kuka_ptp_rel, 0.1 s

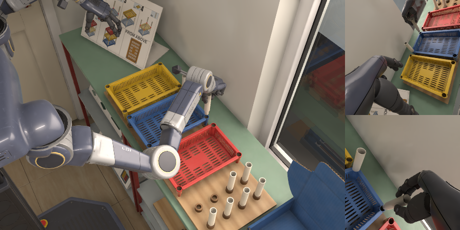R joints 22 60 -60 61 45 -61 8, 666 -110 180, 0 0 -100, 93 37 0, 13, tips 16 31 124, 24 59 125, 5 59 126, -10 43 56, -22 42 51. L joints 75 77 -70 103 93 -77 -19, 458 280 328, 0 0 -100, -73 69 0, 96, tips 15 12 123, 24 -105 124, 6 -106 125, -10 -40 66, -21 -39 60. Torso joints 674. Base. Camera 37 -785 1215, 36 52 -78, 82 -57 0

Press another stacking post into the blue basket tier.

R: PTP_REL {A1 0.05, A2 -0.02, A3 0.00, A4 0.06, A5 0.00, A6 -0.02, A7 0.00}
R: GRIP(0.0)
L: PTP_REL {A1 0.01, A2 0.01, A3 0.01, A4 0.06, A5 -0.01, A6 0.00, A7 0.05}
